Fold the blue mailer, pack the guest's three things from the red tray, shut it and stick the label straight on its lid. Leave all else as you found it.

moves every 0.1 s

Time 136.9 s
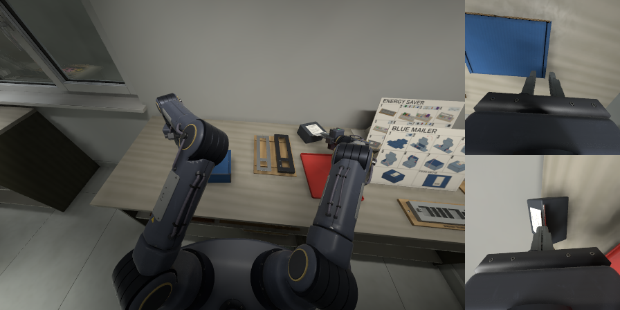C550 R630653422483545587513589456000e588589325 L439635379500600500400500500026e480561314 E500550

R502480488
R503470485
R502466486
R502470488
R501479492
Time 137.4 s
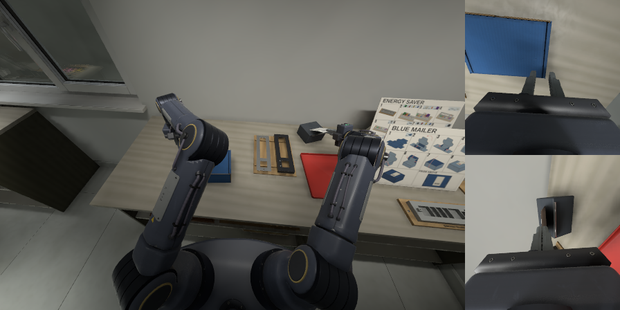C550 R632640417483547587513588455000e587578321 L439634379500600500400500500026e480561314 E500550

hold
hold
hold
hold
Re506498495
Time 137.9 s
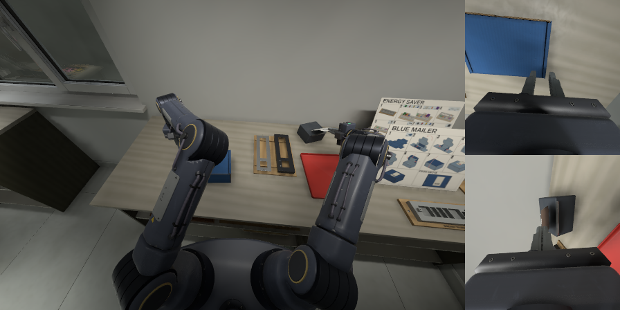C550 R632639416483547587513588455000e586577321 L439634379500600500400500500026e480561314 E500550

Re513495489
Re517495486
Re517497486
Re517499486
Re517500486
